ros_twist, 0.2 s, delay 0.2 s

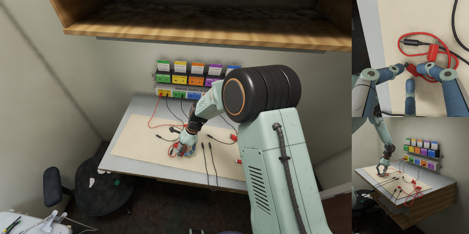R 395 238 857, -29 23 -93, 72 -58 -37, 26, tips 0 -21 146, 18 10 146, -18 10 146. Base. Head 8 50. Camera 46 221 1555, 64 9 -77, 14 -99 0

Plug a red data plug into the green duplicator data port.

twist: {linear: {x: -0.001, y: 0.000, z: -0.033}, angular: {x: 0.00, y: 0.00, z: 0.00}}
gripper: {position: 0.027}
thumb: {thumb_x: 0.000, thumb_y: 0.000, thumb_z: 0.000}
index: {index_x: 0.000, index_y: 0.000, index_z: 0.000}
middle: {middle_x: 0.000, middle_y: 0.000, middle_z: 0.000}
cmd_vel: {linear: {x: 0.000, y: 0.000}, angular: {z: 0.00}}
head: {pan: 0.00, tilt: 0.00}
